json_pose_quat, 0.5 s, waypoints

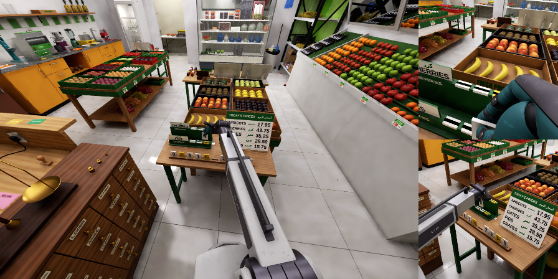R 789 216 191, 5 54 -84, 99 -10 0, 1, tips 15 39 122, 24 55 121, 6 55 123, -8 28 66, -17 30 58. Base. Camera 37 173 838, 73 1 -68, 2 -100 0
{"arm": {"position": [0.789, 0.216, 0.191], "rotation": [0.192, -0.713, -0.642, -0.210], "gripper": 0.001, "thumb": [0.015, 0.039, 0.122], "index": [0.024, 0.055, 0.121], "middle": [0.006, 0.055, 0.123], "ring": [-0.008, 0.028, 0.066], "little": [-0.017, 0.030, 0.058]}, "base": [0.000, 0.000, 0.000]}

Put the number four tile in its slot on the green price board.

{"arm": {"position": [0.895, 0.307, 0.207], "rotation": [0.191, -0.712, -0.641, -0.213], "gripper": 0.000, "thumb": [0.016, 0.047, 0.119], "index": [0.023, 0.052, 0.120], "middle": [0.006, 0.052, 0.121], "ring": [-0.008, 0.028, 0.065], "little": [-0.016, 0.030, 0.059]}}
